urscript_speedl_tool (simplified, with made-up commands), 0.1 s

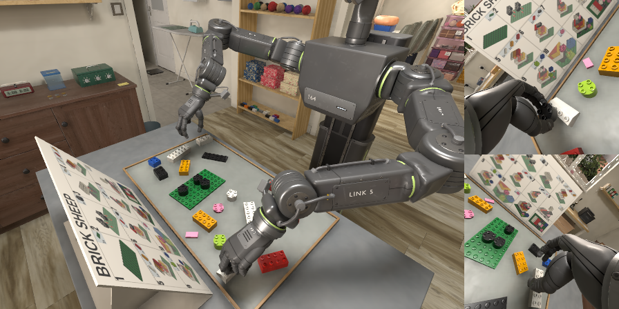R -129 396 672, 0 100 0, -78 0 -63, 40, tips 13 13 104, 20 66 106, 5 65 105, -9 34 56, -18 33 50. L 19 474 263, 0 100 0, 90 0 43, 25, tips 13 -20 104, 20 -58 105, 5 -56 105, -8 -34 52, -17 -33 47. Base. Camera 535, 1 59 81, 100 -1 0

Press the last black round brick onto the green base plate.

right: speedl(in_tool([0.000, 0.000, 0.000, 0.00, 0.00, 0.00]), a=5)
right: rq_move(129)
right: set_thumb([0.000, 0.000, 0.000])
right: set_index([0.000, 0.000, 0.000])
right: set_middle([0.000, 0.000, 0.000])
right: set_ring([0.000, 0.000, 0.000])
right: set_little([0.000, 0.000, 0.000])
left: speedl(in_tool([0.234, -0.013, -0.042, 0.00, 0.00, -0.18]), a=5)
left: rq_move(223)
left: set_thumb([0.000, -0.025, -0.005])
left: set_index([0.000, 0.011, -0.001])
left: set_middle([-0.003, 0.015, -0.003])
left: set_ring([-0.010, 0.001, -0.010])
left: set_little([-0.004, 0.000, -0.014])
set_base([0.000, 0.000, 0.00])
